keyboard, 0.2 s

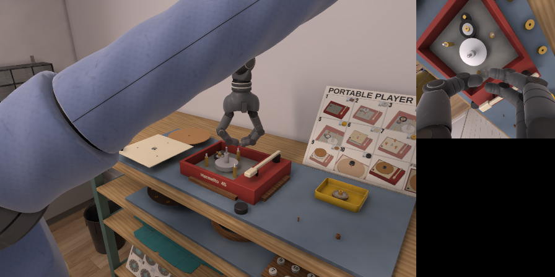R 93 380 849, -1 100 -1, 100 1 10, 6, tips 0 -16 159, 15 15 161, -15 9 159. Base. Camera 506, -1 39 92, 100 3 0

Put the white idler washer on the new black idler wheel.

> a28 f5 w40 q8 x6
